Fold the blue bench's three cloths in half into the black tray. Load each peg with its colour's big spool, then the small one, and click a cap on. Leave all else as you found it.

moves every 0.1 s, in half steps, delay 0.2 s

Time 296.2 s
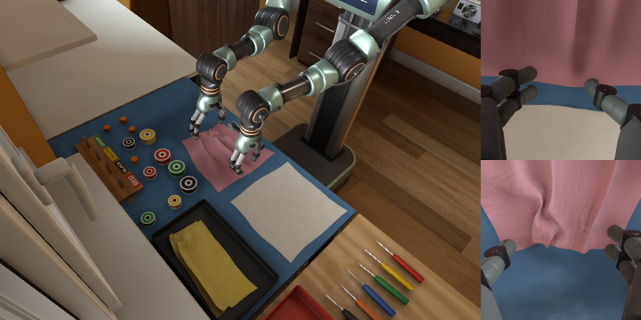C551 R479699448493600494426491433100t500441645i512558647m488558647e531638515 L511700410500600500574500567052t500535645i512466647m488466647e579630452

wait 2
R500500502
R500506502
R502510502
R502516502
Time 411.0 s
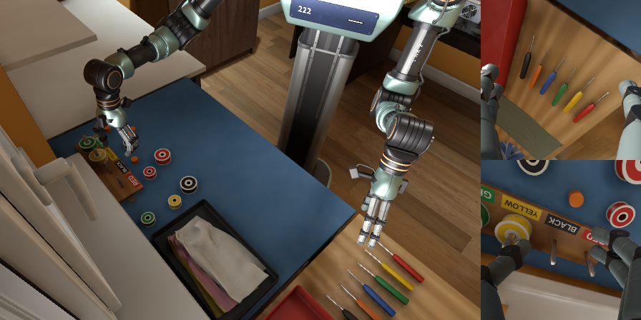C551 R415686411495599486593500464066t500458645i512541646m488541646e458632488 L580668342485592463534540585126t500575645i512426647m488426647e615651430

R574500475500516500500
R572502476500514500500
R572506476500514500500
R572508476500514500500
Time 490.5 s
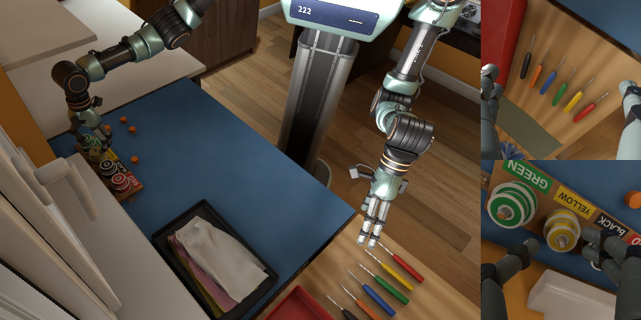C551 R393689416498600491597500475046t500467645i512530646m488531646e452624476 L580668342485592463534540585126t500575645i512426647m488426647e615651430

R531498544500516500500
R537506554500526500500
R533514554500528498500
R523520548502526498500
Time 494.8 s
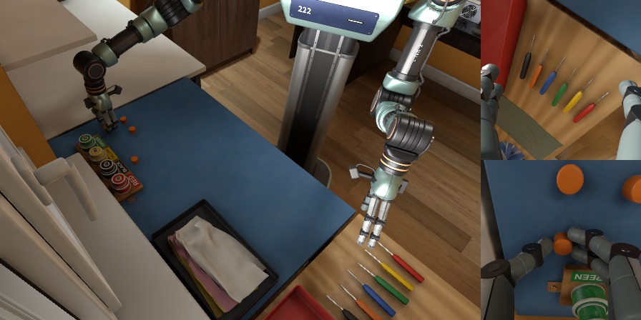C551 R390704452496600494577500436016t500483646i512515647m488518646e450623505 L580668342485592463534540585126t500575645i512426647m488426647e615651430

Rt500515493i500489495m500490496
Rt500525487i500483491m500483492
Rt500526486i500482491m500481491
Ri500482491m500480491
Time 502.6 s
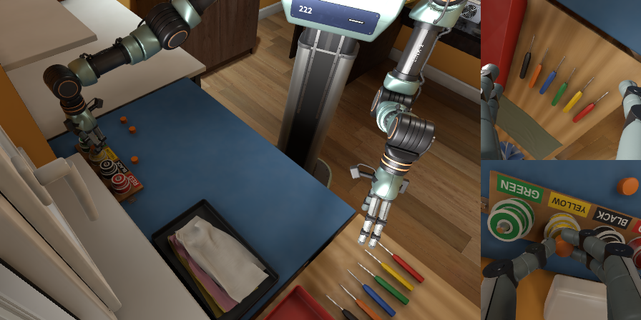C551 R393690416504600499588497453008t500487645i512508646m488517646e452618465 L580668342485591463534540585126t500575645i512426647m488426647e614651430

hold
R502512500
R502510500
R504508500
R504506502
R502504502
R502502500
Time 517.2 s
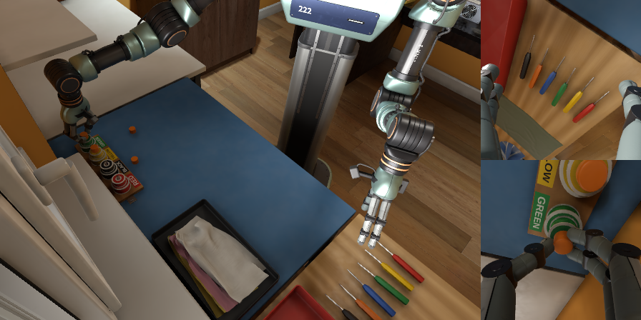C551 R382690428488599509454503411011t500486645i512515646m488513646e451620472 L580668342485591463534540585126t500575645i512426647m488426647e615651430

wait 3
R504508502
R504506502
R504504502
R504500500
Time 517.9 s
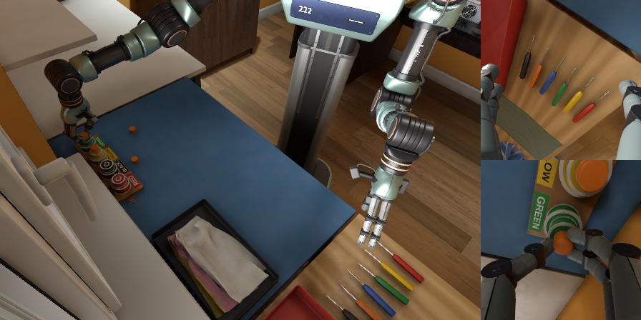C551 R382690428488599509454503411011t500486645i512514646m488513646e451620471 L580668342485591463534540585126t500575645i512426647m488426647e614651430

R504498500
R504496500
hold
R504494500
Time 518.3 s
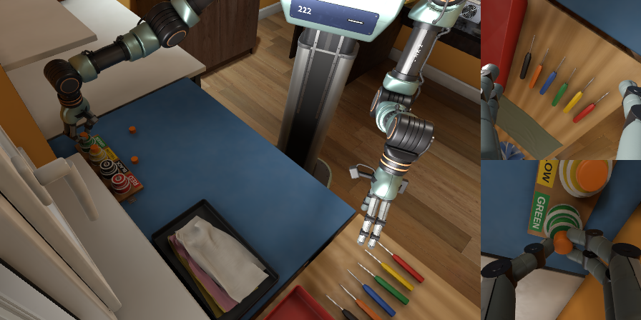C551 R382690428488599510454503411011t500486645i512514646m488513646e451620471 L579668342485591463534540585126t500575645i512426647m488426647e614651430

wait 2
Rt500510496i500493498m500492497
Rt500501500i500499500m500499500
R504494502t500499500i500501500m500501500
R504494502t500498500i500503500m500503500
Rt500497499i500504499m500503499
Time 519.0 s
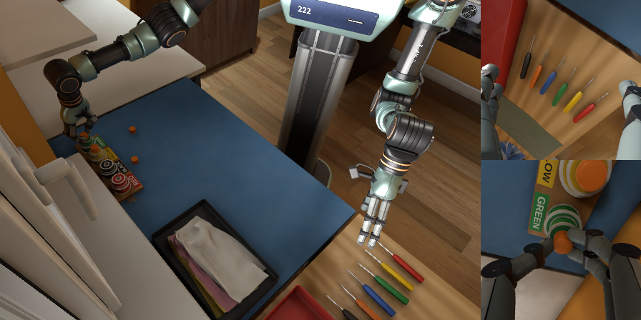C551 R382690428488599510454503411013t500484645i512515646m488514647e451620472 L579668342485591463534540585126t500575645i512426647m488426647e615651430

Rt500492500i500508500m500509500
Rt500490500i500508500m500512500
Rm500509500
Rm500504500
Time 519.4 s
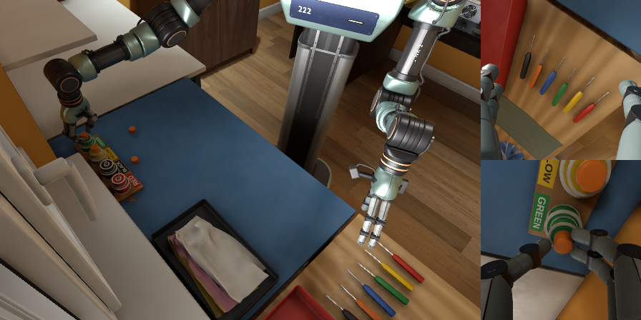C551 R382689428488599510454503411024t500479645i512521646m488520646e451620472 L580668342485591463534540585126t500575645i512426647m488426647e615651430

hold
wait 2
R502492500
R504484500
R504476502
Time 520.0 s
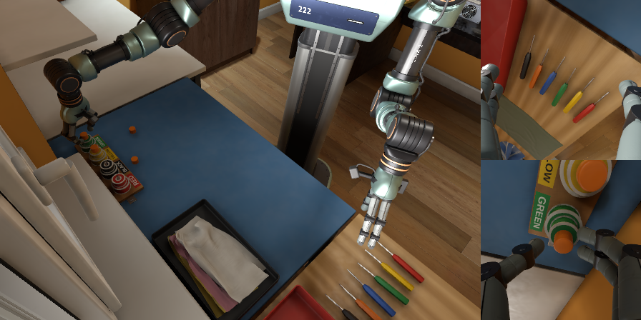C551 R382689428488599510454503411036t500473645i512525646m488526647e451620472 L580668342485592463534540585126t500575645i512426647m488426647e615651430

R506474504
R510480507498498502500
R519490511498492500500
R533496518498482500500
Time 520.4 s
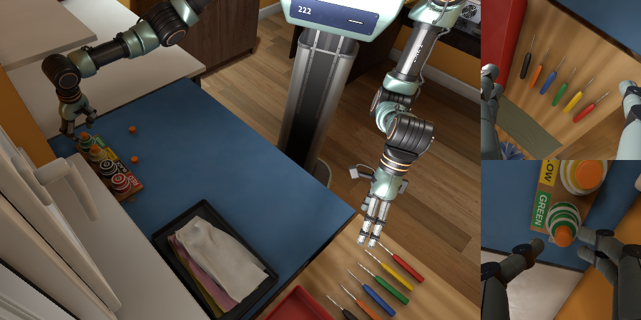C551 R382686428488599509454503411036t500473645i512525646m488526647e450620474 L580668342485592463534540585126t500575645i512426647m488426647e615651430

R544498527496472500500
R550502533496468500500
R550504533496468498500
R552512535498464496500
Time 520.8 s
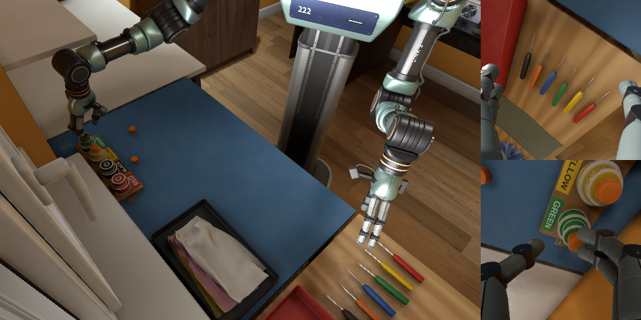C551 R388685431487599506465501406036t500473645i512525646m488526647e451624487 L579668342485592463534540585126t500575645i512426647m488426647e615651430

R550520535498464496500
R548524535500464496500
R546526537500464496500
R542524537500468496500
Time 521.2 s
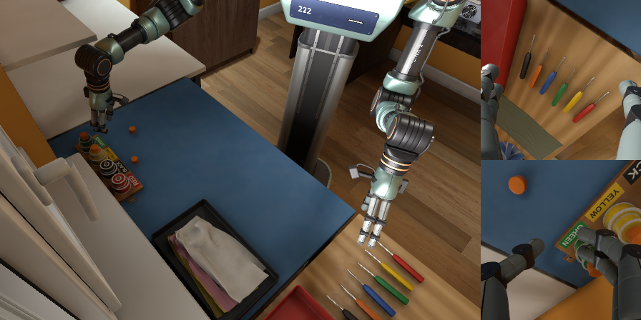C551 R399688439487599501491500400036t500473645i512525646m488526647e451624504 L580668342485592463534540585126t500575645i512426647m488426647e615651430

R536520534500470496500
R532518530500472496500
R528518528500476496500
R523514521500482498500
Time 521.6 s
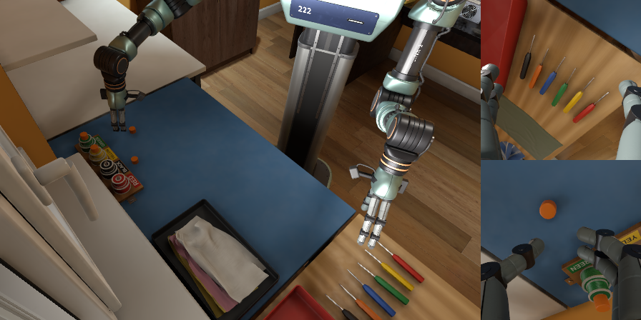C551 R408694446490599499516500401036t500473645i512525646m488526647e451620516 L580668342485591463534540585126t500575645i512426647m488426647e615651430

R513508515500488500500
R508502506
hold
hold
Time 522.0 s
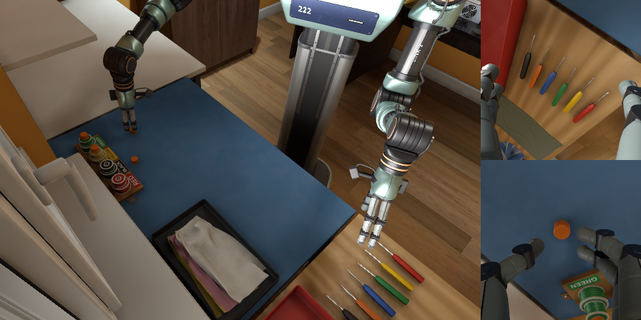C551 R412697450491600498529500404036t500473645i512525646m488526647e451617521 L580668342485592463534540585126t500575645i512426647m488426647e615651430

hold
R502500502
R502504502
R502508500
R502512500
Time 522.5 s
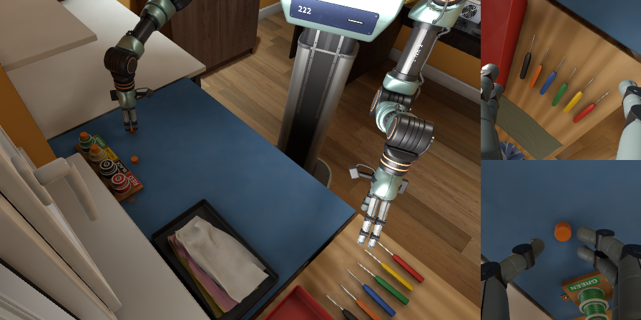C551 R412698451491600498530500405036t500473645i512525646m488526647e451617521 L580668342485592463534540585126t500575645i512426647m488426647e615651430

R504514502
R504516502
R502514502
R504514500
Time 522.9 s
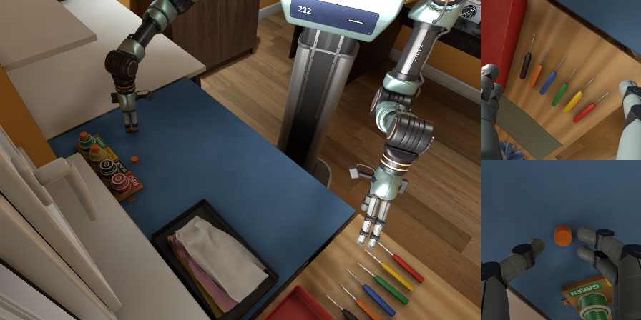C551 R412701451492600498530500405036t500473645i512525646m488526647e453620520 L580668342485592463534540585126t500575645i512426647m488426647e615651430

R502510500
R502504500
R502500502
hold
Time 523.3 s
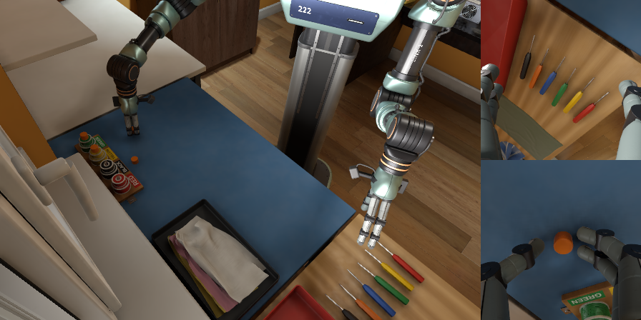C551 R412704451491600498530500405036t500473645i512525646m488526647e454623519 L580668342485592463534540585126t500575645i512426647m488426647e615651430

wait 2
Rt500504500i500496500m500495500
hold
Rt500504500m500495500
Rt500504500i500496500m500495500
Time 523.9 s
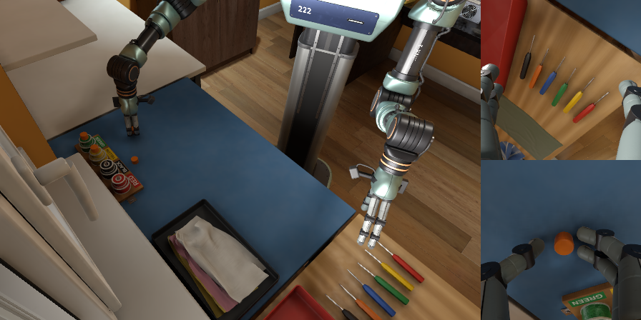C551 R412704451491600498530500405035t500474645i512525646m488526647e455623519 L580668342485592463534540585126t500575645i512426647m488426647e615651430

Rt500504500i500496500m500495500
Rt500504500m500495500
Rt500504500i500496500m500495500
Rt500504500i500496500m500495500
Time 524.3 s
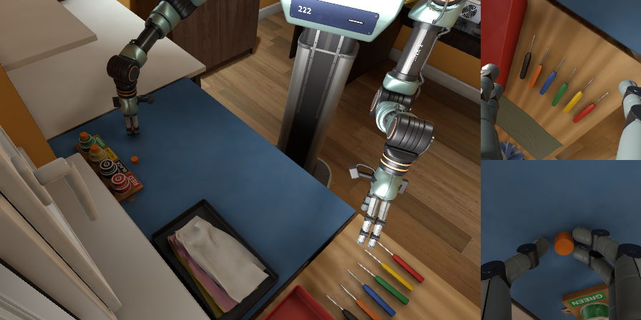C551 R412704451491600498530500405024t500479645i512520646m488519647e455623519 L580668342485592463534540585126t500575645i512426647m488426647e615651430

Rt500504500m500495500
Rt500501500i500496500m500495500
Rt500499500i500496500m500500499
Ri500496500m500500499
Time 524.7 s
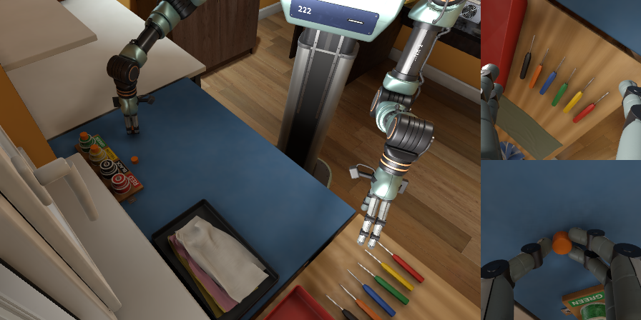C551 R412704451491600498530500405015t500483645i512516646m488515647e455623519 L580668342485591463534540585126t500575645i512426647m488426647e615651430

Rt500503499i500499500m500497499
Rt500509497i500497498m500493498
hold
Rt500509497i500496498m500493498
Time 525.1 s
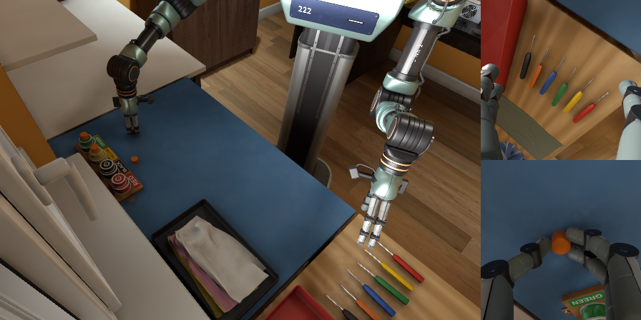C551 R412704451491600498530500405015t500481645i512514647m488514646e455623519 L580668342485592463534540585126t500575645i512426647m488426647e615651430

Rt500509497i500495498m500492497
hold
Rt500508497
hold
hold
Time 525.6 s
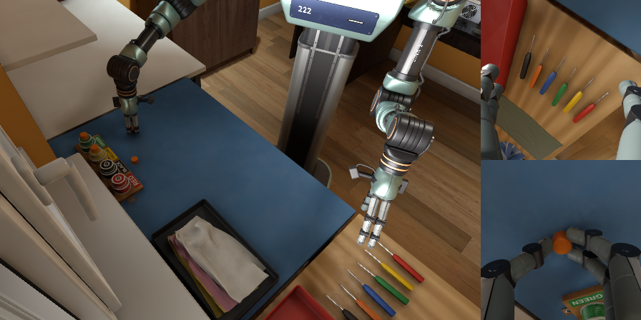C551 R412704451491600498530500405012t500484645i512514646m488513646e455623519 L580668342485592463534540585126t500575645i512426647m488426647e615651430

R504494500
R504488500
R502478498
R500470496
R500468492500498500500
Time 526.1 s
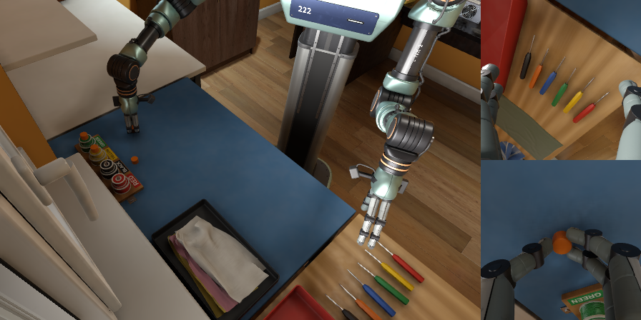C551 R413703451491600498530500405012t500484645i512514646m488513646e454623519 L580668342485592463534540585126t500575645i512426647m488426647e615651430

R501470488500496500500
R499468476500490500500
R500468462500480500500
R501470448500474500500
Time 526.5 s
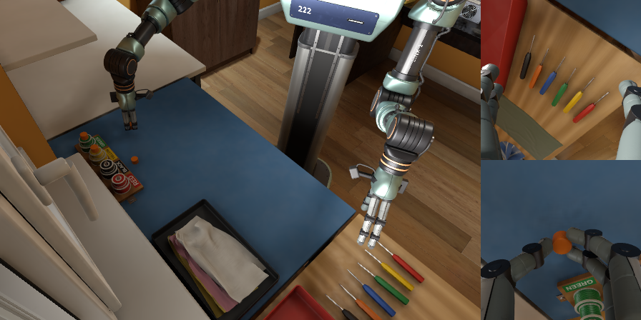C551 R412697448491600498532500405012t500484645i512514646m488513646e452619520 L580668342485591463534540585126t500575645i512426647m488426647e615651430

R500472442500470500500
R500476442500470500500
R499478444500470500500
R497478446500472500500
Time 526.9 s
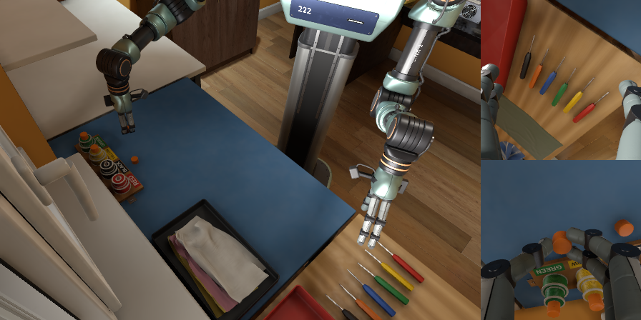C551 R412691437493600496550500413012t500484645i512514646m488513646e453624511 L580668342485592463534540585126t500575645i512426647m488426647e615651430

R497478444500472502500
R497480446500474502500
R495482446500476500500
R493486447500478500500
